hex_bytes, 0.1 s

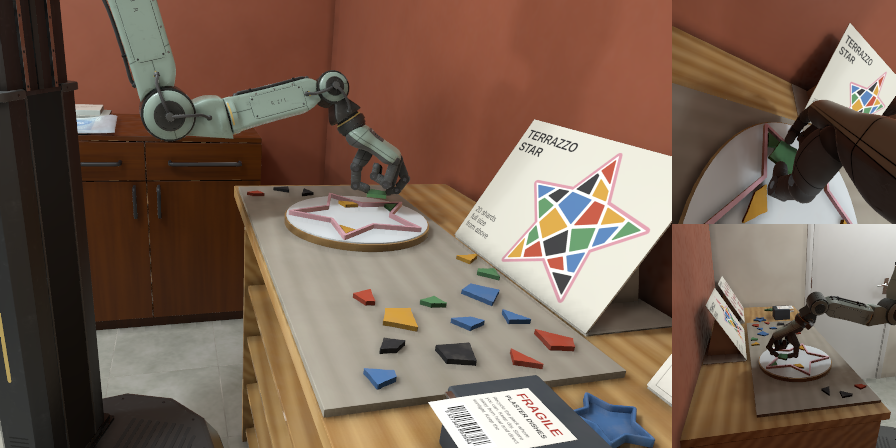R 120 343 1182, 0 100 1, 99 0 -17, 21, tips 22 28 129, 23 83 131, 8 54 76, -13 51 68. Base. Camera 409, 2 34 94, 100 -7 0

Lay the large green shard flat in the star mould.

74E82E81B81081095CF2E800800800800800800800800800800800800800800800
